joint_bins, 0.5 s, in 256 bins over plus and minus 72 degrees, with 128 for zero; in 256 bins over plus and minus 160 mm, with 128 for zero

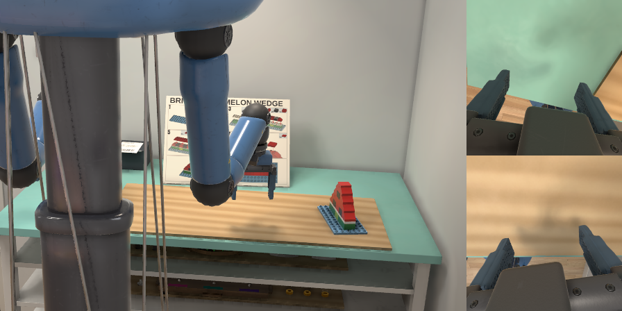R joints 23 6 108 0 -113 -27, 430 -364 100, 0 0 -100, 7 -100 0, 94. L joints -3 14 99 0 -113 3, 508 194 112, 0 0 -100, 0 -100 0, 94. Torso joints 725. Base. Camera -1262 -209 767, 95 -5 -31, -5 -100 4

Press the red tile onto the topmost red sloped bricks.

done
